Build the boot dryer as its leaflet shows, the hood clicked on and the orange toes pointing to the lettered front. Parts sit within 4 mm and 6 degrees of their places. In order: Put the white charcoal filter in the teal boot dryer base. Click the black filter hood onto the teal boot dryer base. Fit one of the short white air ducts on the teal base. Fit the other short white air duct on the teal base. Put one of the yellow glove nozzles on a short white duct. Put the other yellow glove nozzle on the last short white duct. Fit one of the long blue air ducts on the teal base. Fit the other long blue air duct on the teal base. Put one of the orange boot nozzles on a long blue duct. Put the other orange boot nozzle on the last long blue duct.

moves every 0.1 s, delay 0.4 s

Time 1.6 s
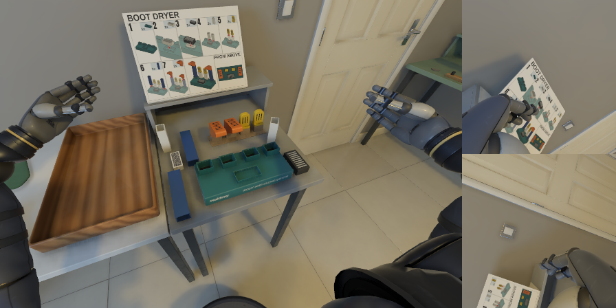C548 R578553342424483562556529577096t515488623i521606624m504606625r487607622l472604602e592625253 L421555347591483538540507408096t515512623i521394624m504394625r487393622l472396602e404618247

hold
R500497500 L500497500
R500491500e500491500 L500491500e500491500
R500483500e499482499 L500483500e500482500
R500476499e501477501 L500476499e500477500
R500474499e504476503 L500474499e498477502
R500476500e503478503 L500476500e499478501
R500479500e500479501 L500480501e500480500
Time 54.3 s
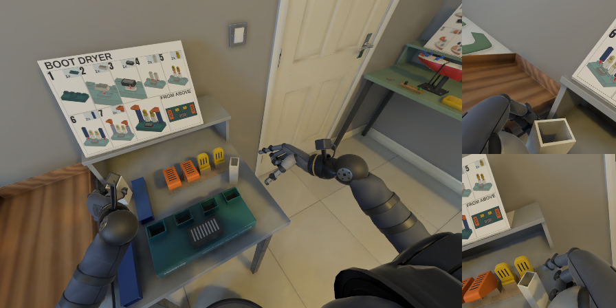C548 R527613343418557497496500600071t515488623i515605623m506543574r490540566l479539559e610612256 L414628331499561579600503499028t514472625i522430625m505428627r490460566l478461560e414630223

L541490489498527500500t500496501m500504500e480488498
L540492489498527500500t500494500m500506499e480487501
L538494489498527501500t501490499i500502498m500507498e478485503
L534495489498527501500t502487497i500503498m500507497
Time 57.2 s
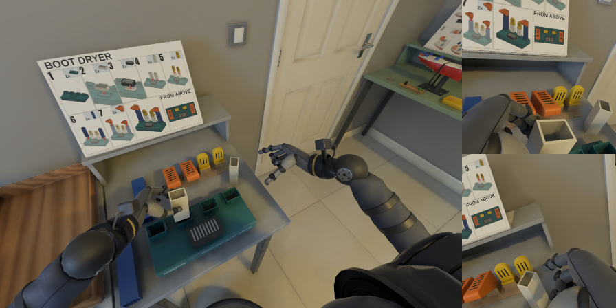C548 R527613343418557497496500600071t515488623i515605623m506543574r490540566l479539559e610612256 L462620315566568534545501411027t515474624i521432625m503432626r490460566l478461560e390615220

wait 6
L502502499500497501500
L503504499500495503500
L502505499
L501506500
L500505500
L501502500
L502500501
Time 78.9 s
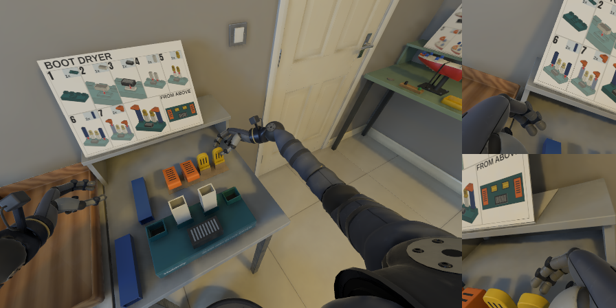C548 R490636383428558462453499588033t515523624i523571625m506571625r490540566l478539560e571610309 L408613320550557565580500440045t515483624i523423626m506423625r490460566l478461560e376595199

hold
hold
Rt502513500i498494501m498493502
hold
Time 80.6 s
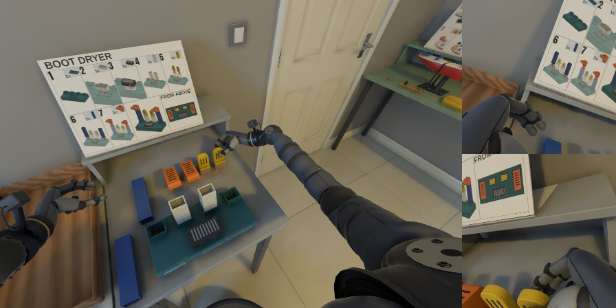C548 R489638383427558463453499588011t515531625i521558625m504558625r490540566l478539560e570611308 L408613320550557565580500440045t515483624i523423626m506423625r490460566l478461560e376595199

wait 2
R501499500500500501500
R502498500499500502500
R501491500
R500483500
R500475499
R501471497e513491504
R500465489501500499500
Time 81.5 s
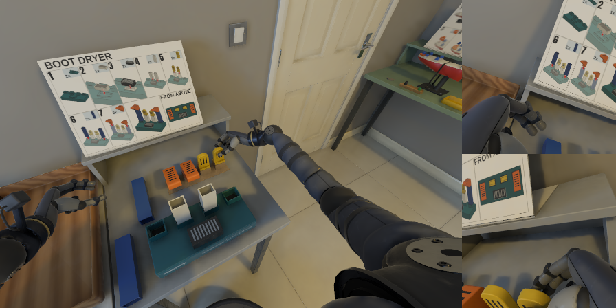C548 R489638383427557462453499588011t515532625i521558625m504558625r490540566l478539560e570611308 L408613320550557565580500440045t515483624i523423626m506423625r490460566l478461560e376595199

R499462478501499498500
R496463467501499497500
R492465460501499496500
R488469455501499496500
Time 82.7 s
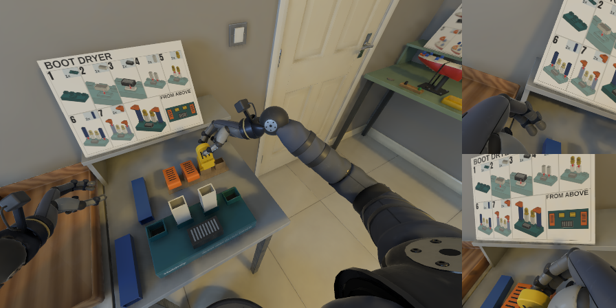C548 R479601348433565464452500588011t515532625i521558625m504558624r490540566l478539560e587604307 L408613320550557565580500439045t515483624i523423626m506423625r490460566l478461560e376595199

R482500464
R488506476
R494509486
R498507494500499500500
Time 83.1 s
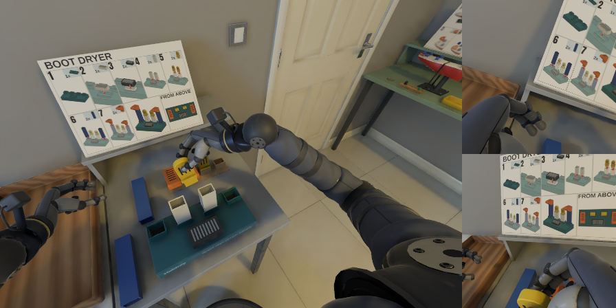C548 R468594327436568465452500588011t515532625i521558625m504558624r490540566l478539560e578606309 L408613320550557565580500440045t515483624i523423626m506423625r490460566l478461560e376595199

hold
hold
hold
R499503502499499499500
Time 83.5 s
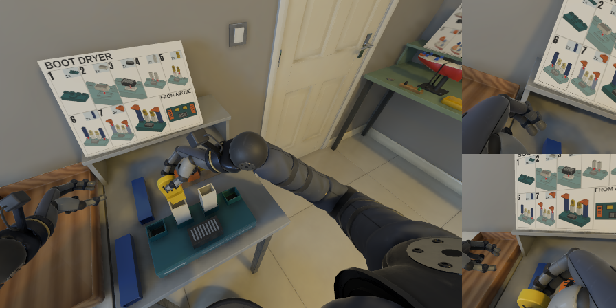C548 R463596316436568465452501588011t515532625i521558625m504558624r490540566l478539560e572610308 L408613320550557565580500440045t515483624i523423626m506423625r490460566l478461560e376595199

R498506503498498499500
R498507502
R499506500
R499504499
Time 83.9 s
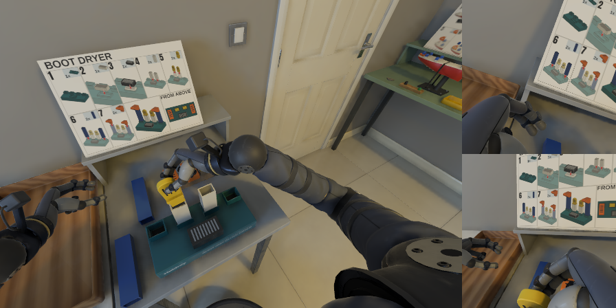C548 R462597315436568464451501587011t515532625i521558625m504558624r490540566l478539560e572611307 L408613320550557565580500440045t515483624i523423626m506423625r490460566l478461560e376595199

R499502499
R498501499
R497501499499500500500
R500502500498500503500
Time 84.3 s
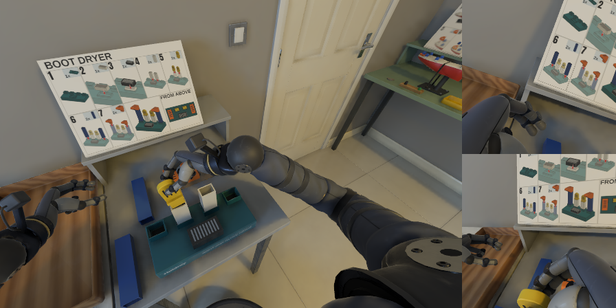C548 R462600316437568462450503587011t515532625i521558625m504558624r490540566l478539560e572611307 L408613320550557565580500440045t515483624i523423626m506423625r490460566l478461560e376595199

R504503502497500506500
R508506503496500508500
R509508504496500508500
R506510503497500506500
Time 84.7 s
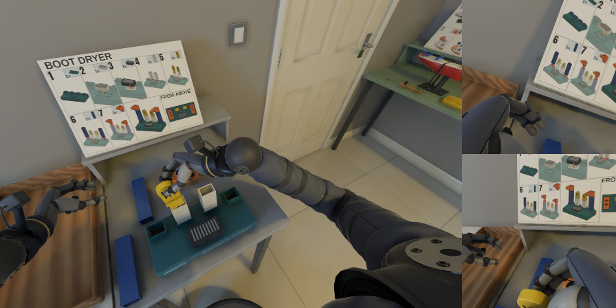C548 R461600315437567461450503586011t515532625i521558625m504557624r490540566l478539560e572611307 L408613320550557565580500440045t515483624i523423626m506423625r490460566l478461560e376595199

R503511502498500503500
R501510500
R501508500
R501505500
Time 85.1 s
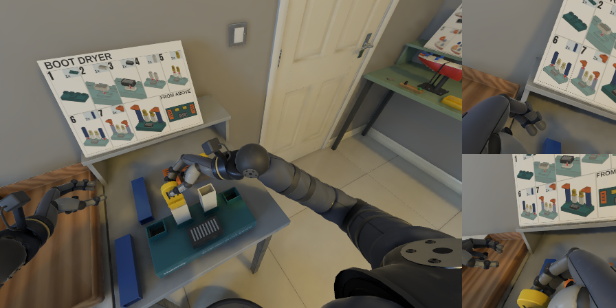C548 R463603317430558458450502586011t515532625i521558625m504557624r490540566l478539560e578614301 L408613320550557565580500439045t515483624i523423626m506423625r490460566l478461560e375595199

hold
R500500500
hold
Rt499503500i500500501m500501501
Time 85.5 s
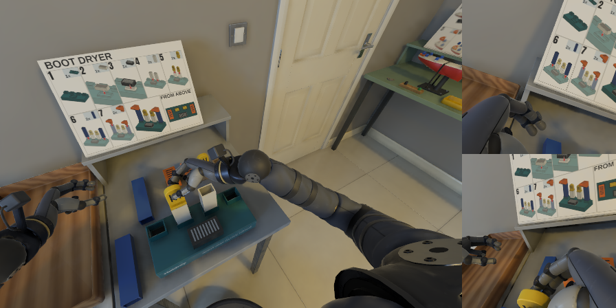C548 R464607317429556457449502586011t515532625i521558625m504557624r490540566l478539560e581615298 L408613320550557565580500440045t515483624i523423626m506423625r490460566l478461560e376595199

Rt500501500i500500501m500500501
R501499500t500499500i500500499m500500499
Rt500499499i500501499m500501499
R500499501t500498499i500503499m500503499
Rt500496500i499505500m500504500
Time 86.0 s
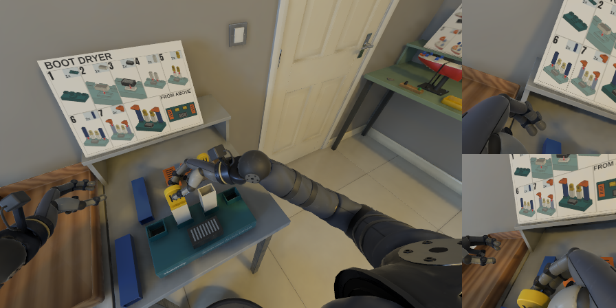C548 R464607317429556457449502586012t515531625i521558625m504558625r490540566l478539560e581615298 L408613320550557565580500440045t515483624i523423626m506423625r490460566l478461560e376595199

R501498501t500492500i501510501m500510501
R503492502t500494500i502509501m501509501
R506485504m502507500
R511479510i502503500m502503500
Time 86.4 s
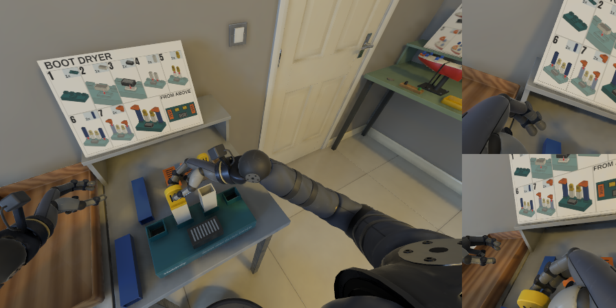C548 R464607317429556457449502586016t515529624i521560625m504560624r490540566l478539560e581615298 L408613320550557565580500440045t515483624i523423626m506423625r490460566l478461560e376595199

R515478519
R518490533501501500500
R518505546501502500500
R516517552501502500500
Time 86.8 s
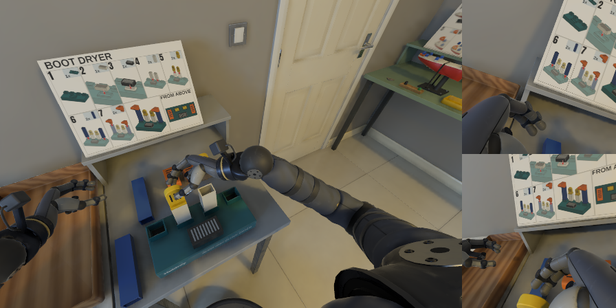C548 R465603318429556457450502586033t515522624i522570626m505570625r490540566l478539560e582614299 L408613320550557565580500440045t515483624i523423626m506423625r490460566l478461560e376595199

R513524553501502500500
R510528553502502500500
R508529552502502500500
R507530551501502500500
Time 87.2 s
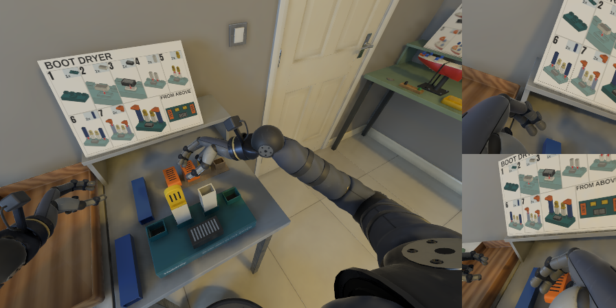C548 R472599332429557459451502587035t515522624i524571626m506571625r490540566l478539560e587607303 L408613320550557565580500440045t515483624i523423626m506423625r490460566l478461560e376595199

R507530550502502500500
R504528544502502500500
R502525535
R500521522
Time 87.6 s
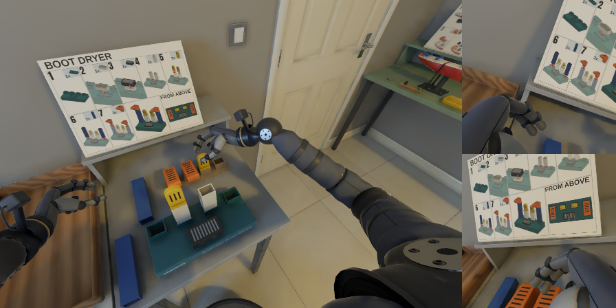C548 R477611355428557461453500588035t515522624i524572626m506571625r490540566l478539560e585607305 L408613320550557565580500440045t515483624i523423626m506423625r490460566l478461560e376595199

R498516511
R498509504
hold
hold
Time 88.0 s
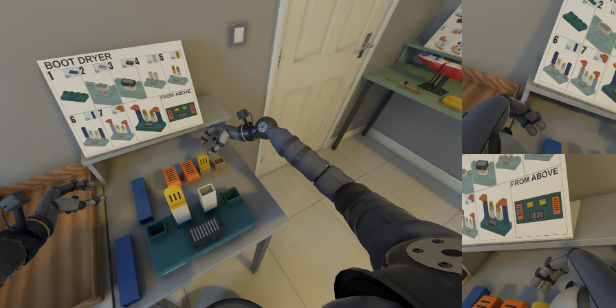C548 R479623374427558463454499589035t515522624i524572626m506571625r490540566l478539560e576607309 L408613320550557565580500440045t515483624i523423626m506423625r490460566l478461560e376595199

hold
R497507498500501500500
R493514496
R492518495
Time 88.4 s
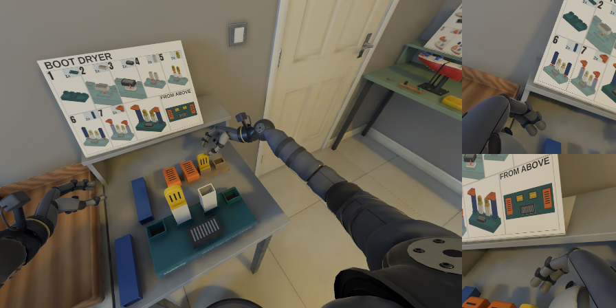C548 R479627377427558464455498589035t515522624i524572626m506571625r490540566l478539560e573608309 L408613320550557565580500440045t515483624i523423626m506423625r490460566l478461560e376595199

R493518497
R494516497
R495512498
R497508499
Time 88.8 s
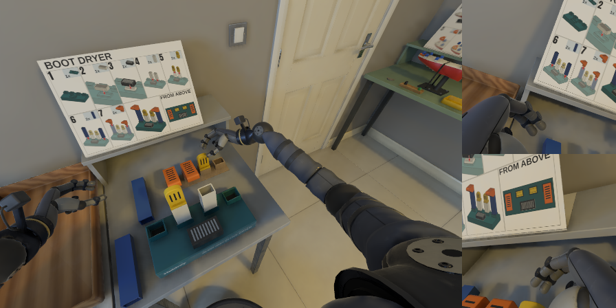C548 R477630376427558464455499589035t515522624i524572626m506571625r490540566l478539560e572610308 L408613320550557565580500440045t515483624i523423626m506423625r490460566l478461560e376595199

R498504499
hold
hold
R500500500
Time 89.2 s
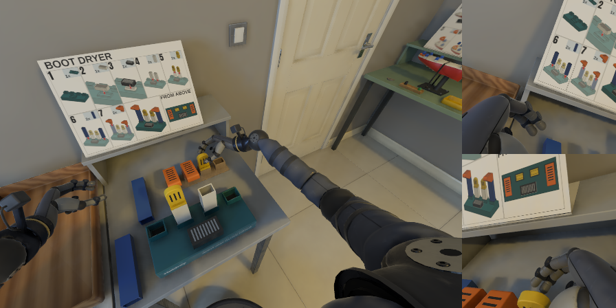C548 R475637375427558464455499589035t515522624i524572626m506571625r490540566l478539560e569612307 L408613320550557565580500440045t515483624i523423626m506423625r490460566l478461560e376595199

hold
Rt501508500i497493500m498493500
Rt501515500i498494501m498492501
Rt501513500i498493500m498492500
Ri499493500m499494500
Ri500494499
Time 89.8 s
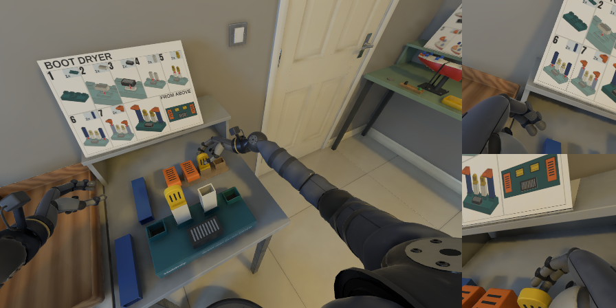C548 R474638375427558464455498589034t515522624i524571626m506571625r490540566l478539560e569612307 L408613320550557565580500440045t515483624i523423626m506423625r490460566l478461560e376595199

Rt500505499i500495499m500494499
Rt500508498i500494498m501493498
Rt500511497m501492497
Rt500514496m501492496
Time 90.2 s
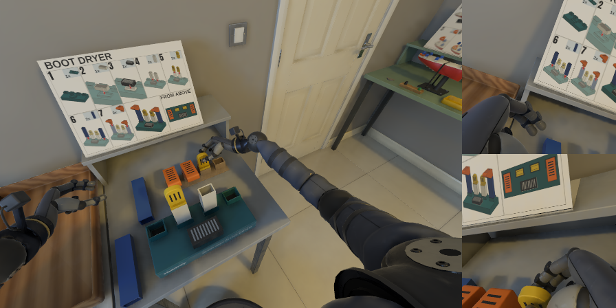C548 R474638375427558464455498589013t516534625i521563626m504562626r490540566l478539560e569612307 L408613320550557565580500440045t515483624i523423626m506423625r490460566l478461560e376595199

Rt500515495m501492495
Rt500516495
hold
hold
R501500499501500500500
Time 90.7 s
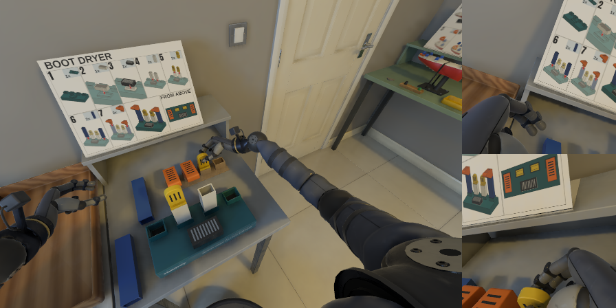C548 R474638375427558464455498589012t516534625i521561626m504560626r490540566l478539560e569612307 L408613320550557565580500440045t515483624i523423626m506423625r490460566l478461560e376595199

R502498499501500501500
R502491500
R500482500
R500474499
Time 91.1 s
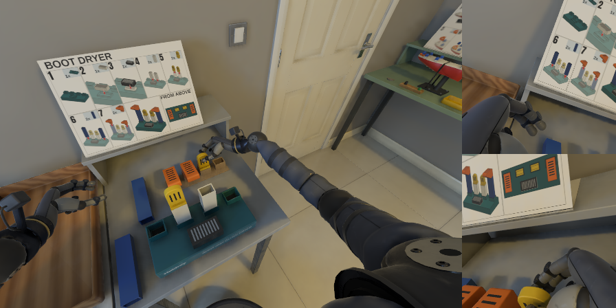C548 R474638375427558464455498589011t516535625i521561626m505561625r490540566l478539560e569612307 L408613320550557565580500440045t515483624i523423626m506423625r490460566l478461560e376595199

R501468497
R503461490501500500500
R504457481
R506457469501499498500
